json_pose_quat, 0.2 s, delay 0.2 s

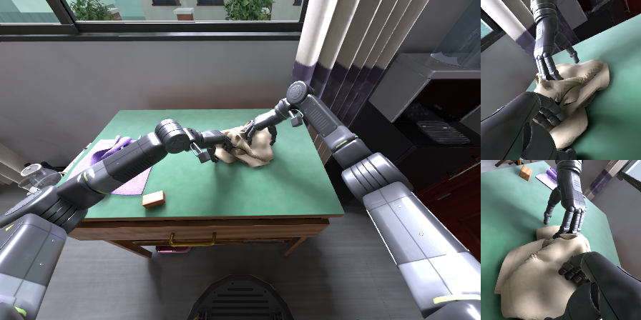R 643 -82 189, 1 1 -100, 10 99 1, 70, tips 15 4 124, 21 90 126, 4 89 125, -12 90 122, -27 91 109. L 586 72 177, 15 -14 -98, -70 69 -20, 47, tips 15 -15 124, 21 -77 125, 4 -77 125, -12 -78 121, -28 -80 109. Base. Head 0 39. Camera 169 1 632, 65 0 -76, 0 -100 0
{"right": {"position": [0.643, -0.082, 0.189], "rotation": [0.003, 0.052, 0.999, 0.005], "gripper": 0.070, "thumb": [0.015, 0.004, 0.124], "index": [0.021, 0.090, 0.126], "middle": [0.004, 0.089, 0.125], "ring": [-0.012, 0.090, 0.122], "little": [-0.027, 0.091, 0.109]}, "left": {"position": [0.586, 0.072, 0.177], "rotation": [0.042, -0.384, 0.918, -0.092], "gripper": 0.047, "thumb": [0.015, -0.015, 0.124], "index": [0.021, -0.077, 0.125], "middle": [0.004, -0.077, 0.125], "ring": [-0.012, -0.078, 0.121], "little": [-0.028, -0.080, 0.109]}, "base": [0.000, 0.000, 0.000], "head": [0.000, 0.680]}

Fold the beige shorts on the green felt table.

{"right": {"position": [0.643, -0.082, 0.185], "rotation": [0.000, 0.052, 0.999, 0.001], "index": [0.021, 0.089, 0.126], "middle": [0.004, 0.090, 0.125], "ring": [-0.013, 0.089, 0.121], "little": [-0.028, 0.092, 0.109]}, "left": {"position": [0.586, 0.071, 0.174], "rotation": [0.042, -0.385, 0.917, -0.092], "gripper": 0.045, "thumb": [0.015, -0.017, 0.124], "index": [0.021, -0.077, 0.126], "middle": [0.004, -0.078, 0.126], "ring": [-0.012, -0.079, 0.121], "little": [-0.027, -0.080, 0.109]}}
